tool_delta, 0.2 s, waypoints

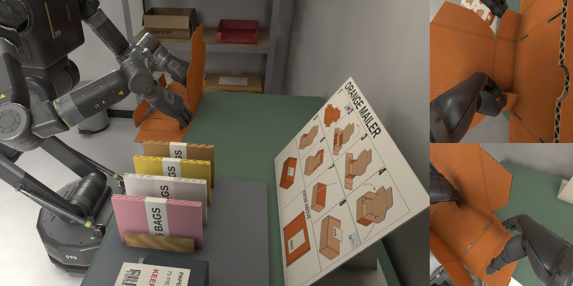R -148 484 866, -27 84 47, 96 22 15, 96, tips 15 -12 123, 20 104 125, 4 106 126, -12 107 122, -28 104 102. L -83 503 1103, 50 81 32, -64 9 76, 0, tips 16 -41 122, 17 -53 123, 7 -45 63, -10 -43 56, -22 -41 51. Base. Camera 1370, 0 56 83, 100 -1 0

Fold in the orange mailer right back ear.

R517488510500508511499t500501501i501503499m500499500r500500500l500500500 L504502506499501501500t509476488i507530481m500500501r500500499l500500500 B500500500
